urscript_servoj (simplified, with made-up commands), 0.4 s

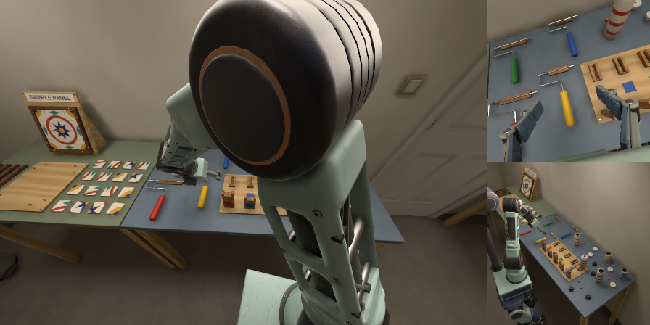R joints -62 23 -1 114 -46 33 90, 381 400 157, 50 7 -87, 15 -99 0, 112. Torso joints 397. Base. Camera -1 152 675, 68 14 -72, 21 -98 0
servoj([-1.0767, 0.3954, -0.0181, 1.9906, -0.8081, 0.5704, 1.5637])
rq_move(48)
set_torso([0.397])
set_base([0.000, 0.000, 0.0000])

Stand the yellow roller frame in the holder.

servoj([-1.2505, 0.5062, -0.0775, 2.0399, -0.9438, 0.5094, 1.8585])
rq_move(141)
